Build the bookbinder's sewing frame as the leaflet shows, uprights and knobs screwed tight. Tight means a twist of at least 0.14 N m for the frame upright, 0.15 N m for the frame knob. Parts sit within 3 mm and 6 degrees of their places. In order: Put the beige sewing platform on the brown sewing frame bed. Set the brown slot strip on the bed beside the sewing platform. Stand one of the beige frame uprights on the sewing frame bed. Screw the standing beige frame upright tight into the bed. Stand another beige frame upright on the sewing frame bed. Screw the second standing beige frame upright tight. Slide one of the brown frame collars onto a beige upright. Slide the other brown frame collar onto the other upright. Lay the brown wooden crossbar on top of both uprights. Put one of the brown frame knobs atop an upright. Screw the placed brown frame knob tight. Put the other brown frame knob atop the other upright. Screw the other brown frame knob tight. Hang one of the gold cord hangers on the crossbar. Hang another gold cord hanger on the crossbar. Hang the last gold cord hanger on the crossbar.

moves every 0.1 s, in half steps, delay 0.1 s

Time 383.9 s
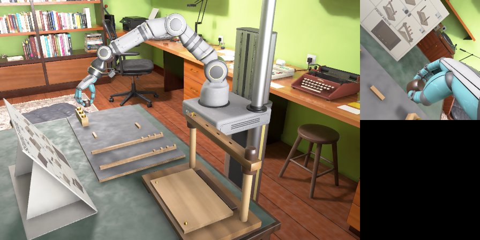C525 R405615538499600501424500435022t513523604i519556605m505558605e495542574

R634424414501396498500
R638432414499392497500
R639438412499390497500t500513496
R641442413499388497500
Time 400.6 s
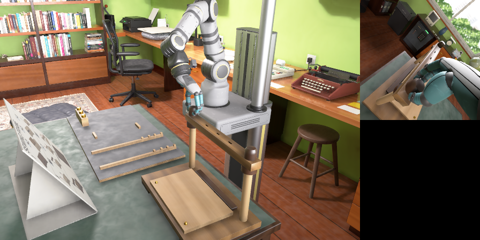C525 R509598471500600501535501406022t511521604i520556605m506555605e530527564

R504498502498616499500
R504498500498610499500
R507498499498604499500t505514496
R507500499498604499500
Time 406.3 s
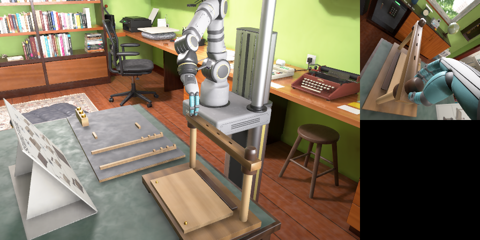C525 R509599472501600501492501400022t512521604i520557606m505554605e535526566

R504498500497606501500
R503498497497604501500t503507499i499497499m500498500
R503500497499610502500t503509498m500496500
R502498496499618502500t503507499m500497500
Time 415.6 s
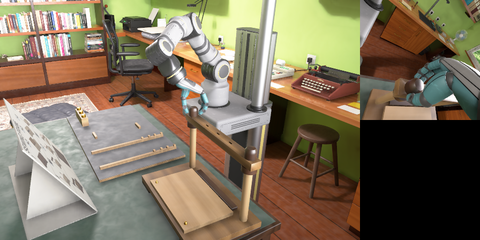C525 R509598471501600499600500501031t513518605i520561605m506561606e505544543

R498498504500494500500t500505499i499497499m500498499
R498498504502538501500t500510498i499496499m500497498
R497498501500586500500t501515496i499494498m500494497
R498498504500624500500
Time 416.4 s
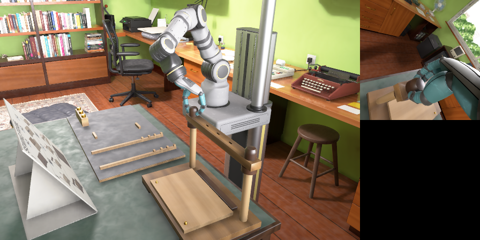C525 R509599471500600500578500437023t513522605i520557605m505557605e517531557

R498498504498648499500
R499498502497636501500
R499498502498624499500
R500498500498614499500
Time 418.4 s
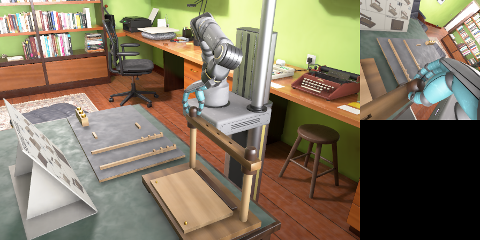C525 R509599471501600499417501556025t512521604i520559605m505560605e520540537

R500496504499364502500t500494500i500505500m500504500
R498498504499358502500t501494500i500503500
R500498504501356503500t501496500
R500500504501360503500
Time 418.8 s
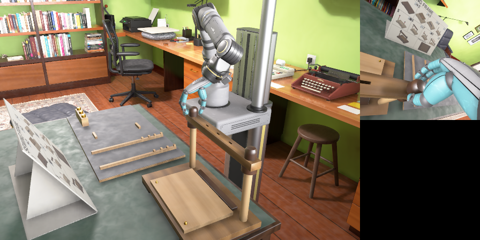C525 R509599471501600500401501490035t512516604i520563605m505563606e525530555

R500500504500366500500
R497500503497374501500
R494496499496384500500
R491494496495392502500
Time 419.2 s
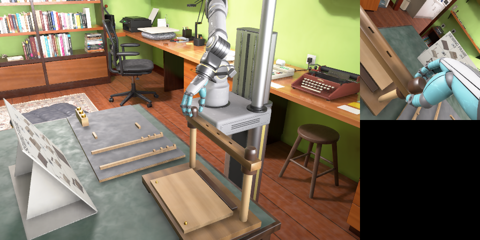C525 R510600473502600502432503427036t513515604i520563605m505564606e538527567

R491492496495396502500
R491494496496396500500
R493494497496392500500
R495496498498380499500
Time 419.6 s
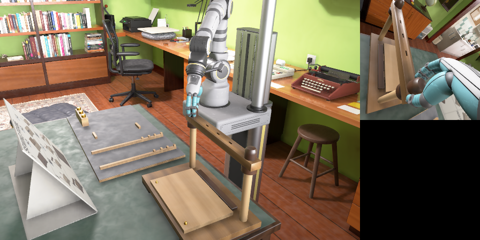C525 R509599472500600502480502402036t513515604i520563605m505564606e536527567

R497496497498368499500
R497498497498358499500
R496498498496354498500
R496500500497354497500
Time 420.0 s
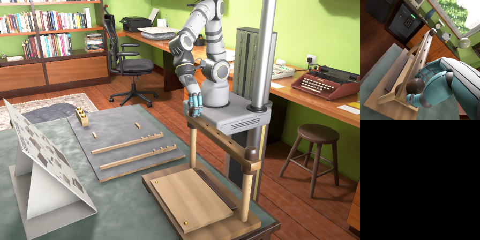C525 R509599472499600501547501412036t513515604i520563605m505564606e522529560

R497500501499354497500
R497500501501354498500
R497500501500356500500
R496500500500356500500
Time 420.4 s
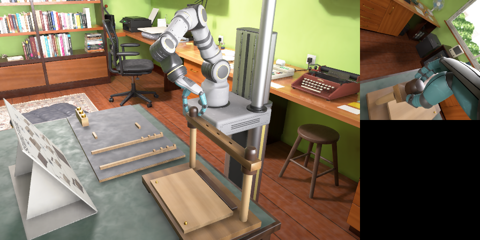C525 R509599471500600500595500470036t513515604i520563605m505564606e507540547

R497502501500366500500t500504500i500497500m500496500
R497502501502400501500t500505500i500495500m500494500
R499502502502438501500t500505500
Rt500504500i500495500m500495499
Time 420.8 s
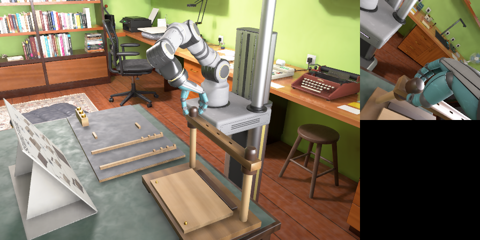C525 R509599471501600499594499535029t513519604i520560605m505560606e504551534

Rt500501500i499500500m500499500
Rt500504499i500498499m500497499
R497498501t501510498i499496499m500495499
Rt501515496i499492498m500493497
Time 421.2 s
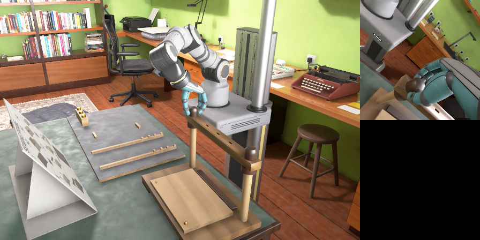C525 R509599471500600500590500543023t513522604i520558605m505557605e505552533

Rt501512497i499494499m500494498
Rt501509498
R498498504500510500500t501511498i499493499m499493498
R498498504500548500500t501513497
R498498504500590500500i499492498m500492497
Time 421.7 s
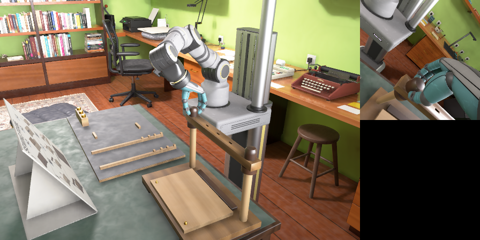C525 R509599471500600500591500541022t512522604i520558605m505556605e504551534

R497498503500624500500t502514496
R498498504498638499500t502516495i499491498m500492497
R498498504498646499500t502518494i499490497m499491496
R498498504498648499500t503520493i499489497m499490496
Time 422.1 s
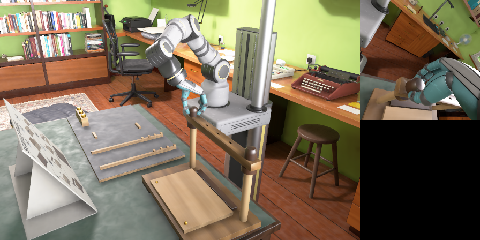C525 R509599471500600500598500482022t512522604i520557605m505556605e507539549

R498498504499648497500
R498498504499648497500t503521493m500491497
R498498504499648497500
R498498504500646500500
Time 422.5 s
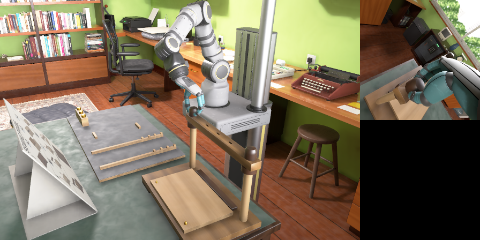C525 R509599471500600500557500418021t512522604i520556605m505555605e523529561

R501498503498636499500t503519494i499491498m500492497
R501498503497624501500
R502498501497612501500t503516495i498492498m500493497
R502498501498606499500t503515496i498492498
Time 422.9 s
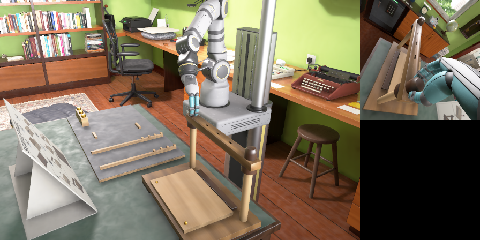C525 R509599472501600501489501401021t512522604i521557605m506556605e537527567

R503498499498602499500t503514496m499493498
R503500499500606500500i499492498
R503498499499614502500t503515496
R501496498498618504500t503516495i499491497m500492497
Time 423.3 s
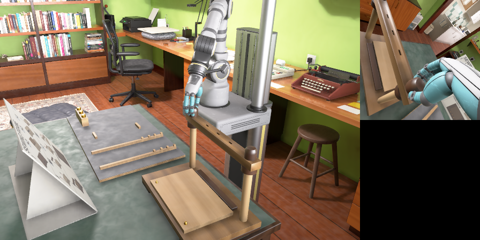C525 R509599472502600501444502417022t512522604i520557605m505556605e539527567

R500496496496614505500t504518494i499489497m500490496
R500496496496606505500t504519494
R500496496498598504500i498489497
R500496496499596502500
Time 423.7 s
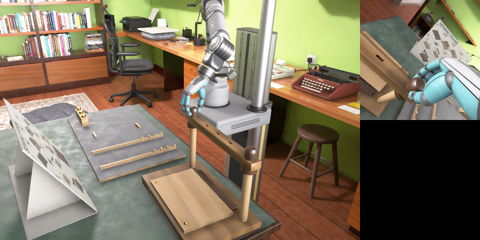C525 R509599472501600500405501469021t512523604i521557605m505556605e526530557

R500496496501594503500t504519494i498490497m500491497e455542413
R499498497501586503500
R499498497501560503500t505517495i499491498m500492497
Rt505516495
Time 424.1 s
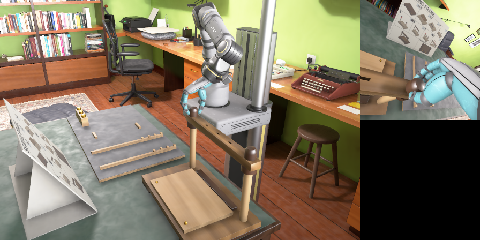C525 R509599472501600500401501516021t511523604i520557605m505556605e521535545

hold
Rt506515496i499492498m500492497
Rt506514496m500493497
hold
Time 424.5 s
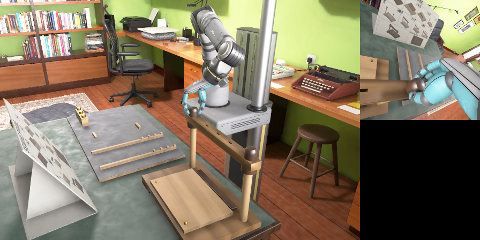C525 R509599472500600500403500525022t511522604i520557605m505556605e520536543

Rt504509498i499495499m500495499
Rt501502500i500499500m500499500
Rt500499500i500501500m500501500
Rt500499500i500501500m500501500
Rt501499500i500502500m500502500
Rt501498500i500503500m500502500
Rt501493500i500507500m500507500
Rt502492500m500508499
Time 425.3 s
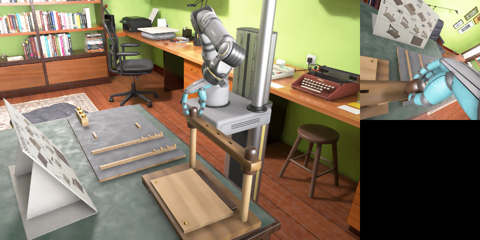C525 R509599471500600500403500526028t510519604i520560606m505560606e520536543

Rt502494500m501505499
Rt502498500
hold
hold
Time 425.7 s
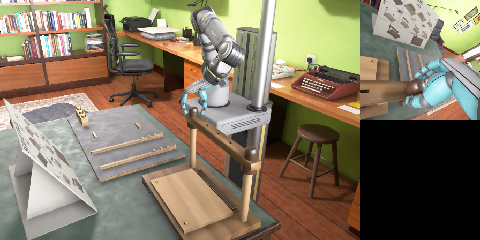C525 R509599471500600500403500526040t513513604i520565606m506566605e520536543

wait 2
R499498502498486499500
R497498501498448499500
R497498503500406500500
R498498505500376500500
R499498506500366500500
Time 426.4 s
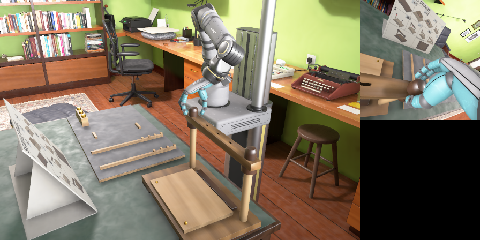C525 R509599471501600499400501506040t513513604i520565606m506566605e522533548

R500500504500368500500
R498500504500374500500
R496500500499382502500
R494496499497388503500
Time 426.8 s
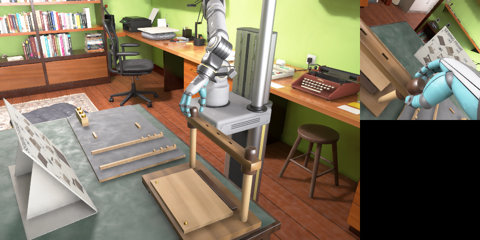C525 R510600472502600502425503434040t513513604i520565606m506566605e536526566

R490494498495400502500t500504500i500496499m500497500
R490492498493428501500t500509500i500494499m500492500
R493494497496456500500t500510500i500495500m500490500
R496496498497478501500t500504500i500496500m500496500
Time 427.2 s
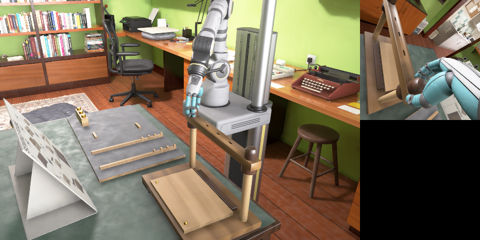C525 R509599472501600501466501406030t513518604i520561605m506561605e539526568

Rt500503500i500496500m500496500
Rt500498500i500495500m500501500
R497498501500504500500t500504499i500499500m500498499
R499500502501532498500t501513497i499496499m500495498
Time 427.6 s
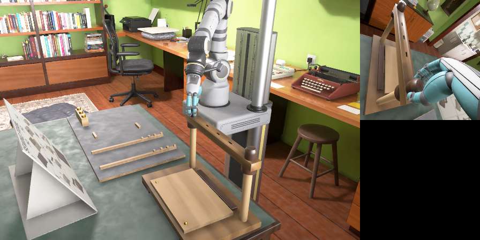C525 R509599472500600500472500404026t513519605i520557605m506558605e538526568

R499500502501562498500t501519494i499494498m499491497
R499500502501586498500t501514496i499495498m499493498
R498498499500594500500t502514497i499494499m499491498
R498498499497596501500t504515496i499493498m500490497
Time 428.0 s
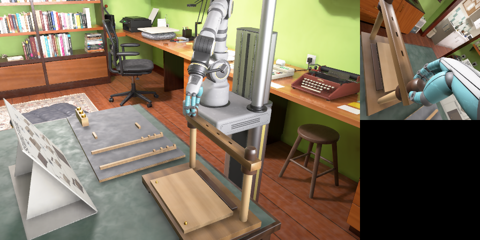C525 R510599472501600501445502416022t511523604i520557605m505558605e538526567

R496496500497596503500t505517495i499492498m500488496
R496498500497596503500t505519494i498491498m499487495
R496498500499594502500t505519494i498492498
R495498502499588502500t506519494
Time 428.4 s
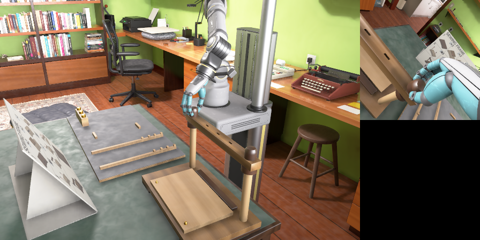C525 R510599471501600500415501447021t510523604i521555605m506558605e531527563

R497498503501564503500
hold
R498498505500518500500t509519494i498494498m500487495
hold
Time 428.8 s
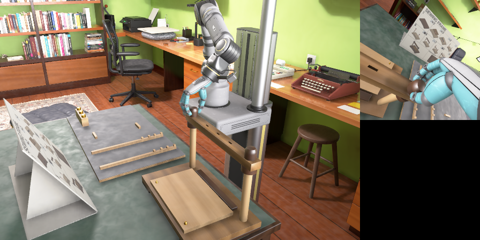C525 R509599471500600500401500484021t508523604i521554605m504558605e523531553

Rt511518495
hold
R500498500500506500500m500491497
R499498497501528498500
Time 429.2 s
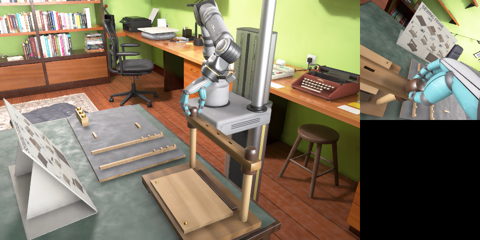C525 R509599472500600500401500486021t511522604i520556605m505556605e523531553

R498498499501546498500
R498498499501544498500
Rt508517495
Rt510517495
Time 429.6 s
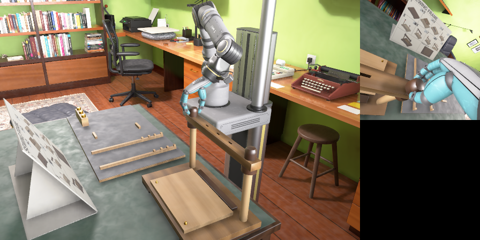C525 R509599472500600500400500505021t509523604i520556605m505556605e521533548

Rm499492497
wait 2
Rt508511497i499495499m500495498
Rt502503500i500498500m500498500
Rt500499500i500501500m500501500
Rt500499500i500501500m500501500
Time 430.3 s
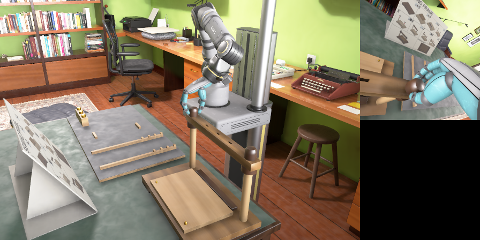C525 R509599472500600500400500508023t509521604i520557605m505556605e521534548

Rt501499500i500502500m500502500
Rt501498500i500503500m500502500
Rt502493500i500506500m500506500
Rt503491500i500507500m500508500
Rt503494500i500505500
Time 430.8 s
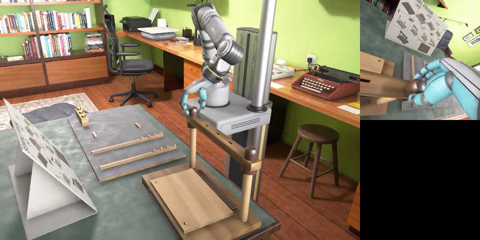C525 R509599472500600500400500508033t510517604i520562605m505561605e521534548

Rm500503500
Rt501500500
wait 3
R497500501500490500500
R497500501500460500500
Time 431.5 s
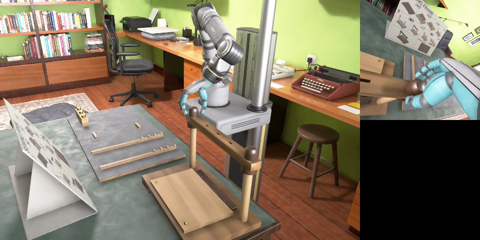C525 R509599472500600500400500508041t512513604i520566605m505566605e521534548

R499498502500428500500
R498498504498402499500
R500498504498390499500
R500500504500386500500
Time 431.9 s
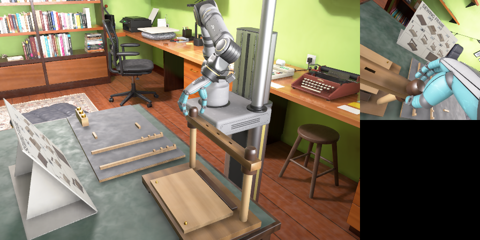C525 R509599472501600500404501472041t512513604i520566605m505566605e527529558

R498500504499392502500t500504500i500497500m501496500
R495498502497422503500t500509500i500491500m501491500
R494496499497454503500t501503500i500499500m500499500
R494496499497478501500t501511498i499495499m500495498
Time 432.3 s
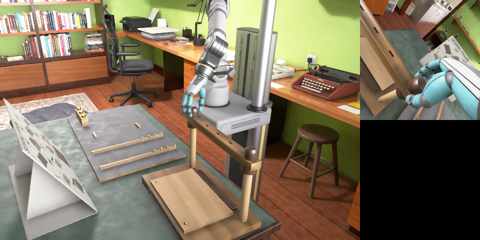C525 R510599472501600501431501428031t512518604i520561605m506561606e538526566

Rt500503500i500496500m500495500
Rt500503500i500496500m500495500
R497500501500504500500t500497501i500499501m500502501
R499500502501528498500t501508498i499498499m500498498
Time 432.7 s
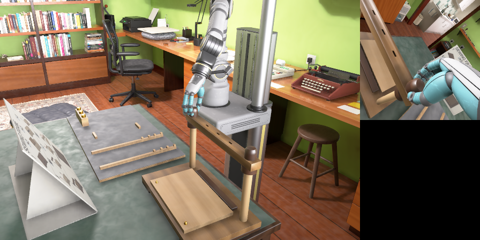C525 R509599472500600500436500423025t513520604i520558605m506558605e539526567

R499500502501556498500t502518495i499494498m499493497
R498498499500578500500t502520494i499491498m499491497
R496498498499588502500t502513496i499493498m500493498
R496498500499592502500t502514496i499491498m500490497
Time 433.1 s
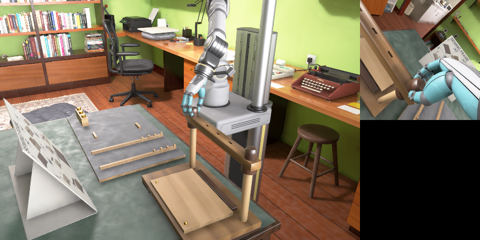C525 R510599472501600501418502443022t512524604i520557605m505559605e531527562

R495498502499586502500
R497498503499564502500t505517495m499488496
Rt506520494i498492498m499487496
Rt508521493m499486495
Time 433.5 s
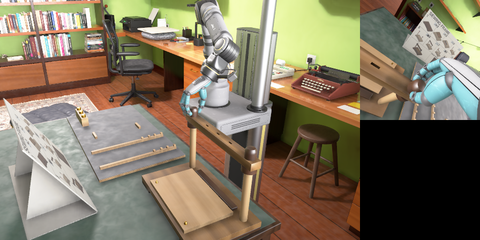C525 R510599471500600500402500481021t509523604i521555605m506559605e523531554

hold
Rt509521493
hold
Rt507514496i498495499m499490497
R495496507t502504499i499499499m500497499
Rt500499500i500501500m500501500
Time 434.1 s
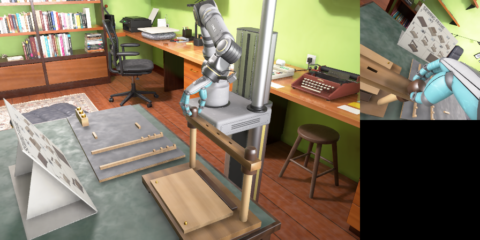C525 R510599471500600500401500485021t508523604i521555605m507560605e523531553

R497494507t500499500i500501500m500501500
R498488504t500499500i500501500m500502500
R499468502t500499500i500501500m500503500
R499446502t501494500i500506500m500506500
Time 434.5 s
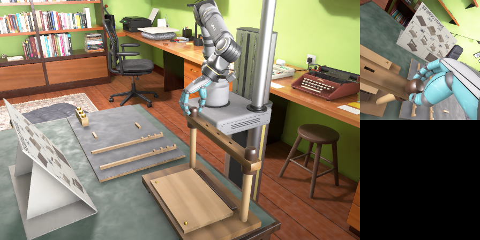C525 R509598472500600500401500486027t508520604i521558605m507562605e523531554

R499432502t503489500i499510500m499508500
R498432504t503491500m499505500
R497450501t503495500i499505500m499502500
hold
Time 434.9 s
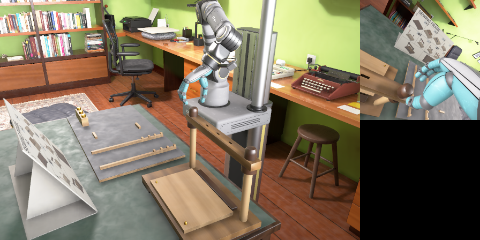C525 R509588472500600500401500486045t511511604i520568605m506568605e526530556

hold
hold
hold
R496498505t500501500i500499500m500499500
R475500522t500505500i500495500m500495500
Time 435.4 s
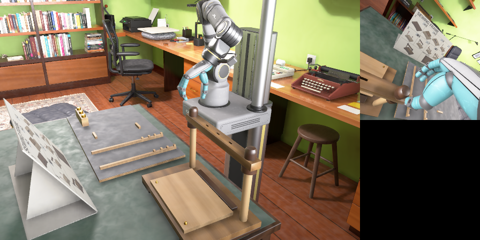C525 R509587472500600500401500485045t512511604i520568605m506568605e526529556

R448502543498502499500m500495500
R411506568498504499500t500505500i500495500m500495500
R384510587498506499500i500499500m500498499
R360512596498508499500t501510498i499495499m500495498
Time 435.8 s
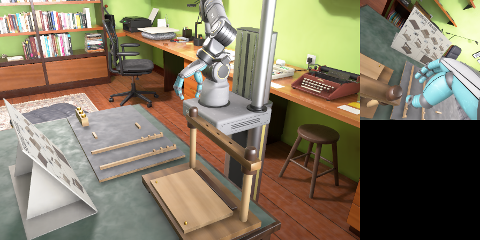C525 R502587478501600499401500486035t512515604i520563605m505563605e533527564

R350512598497508501500t501500500i500499500m500499500
R348514604497510501500t501507499i500495499m500495499
R353514610497510501500t500497501i500501500m500502501
R360516620497510501500
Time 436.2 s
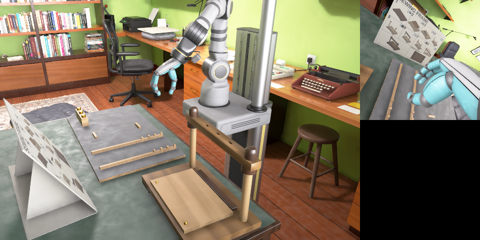C525 R479589493501600498400501491026t513521604i520559605m505559604e540526568

R368516628496512500500t499496501i500503501m500503501
R374520633496512500500
R378520634496512500500
R375522631497512501500
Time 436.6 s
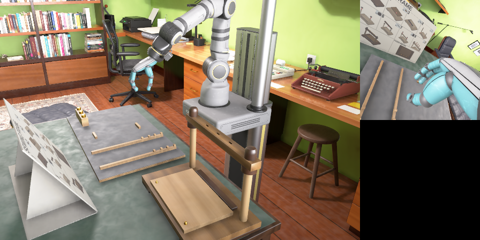C525 R459592512501600496400501496032t513517604i520562605m506562605e540526570

R369524626497512501500
R364526622497514501500
R363530619497514501500
R363532619497514503500
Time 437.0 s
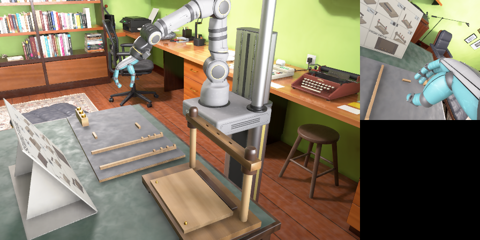C525 R440596531501600494400501503032t513517605i520562606m505562605e531526570

R364534617495512502500
R364536617495512502500
R364540617497512501500
R364544615497512501500e387550540
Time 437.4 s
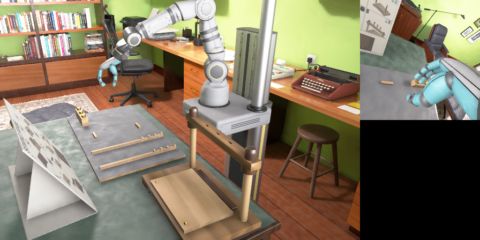C525 R419601549500600491400501509032t513517605i520562606m505562605e515530573

R365548613497512501500
R365554613497512503500
R368560612497510503500
R372570608497510503500
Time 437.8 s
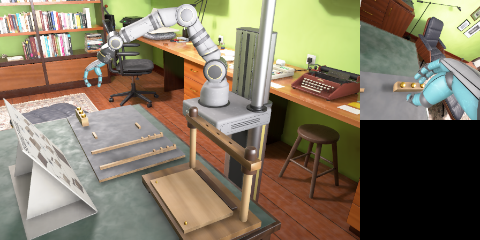C525 R401607564500600490401501515032t513517605i520562606m506562605e501537578

R376580603497510503500
R389598593
R405614578497508503500
R435614554
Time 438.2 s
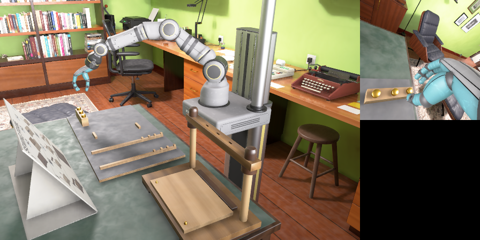C525 R380621583499599489402501520032t513517605i520562606m505562605e482560586

R462602531
R484570512
R493540501
hold
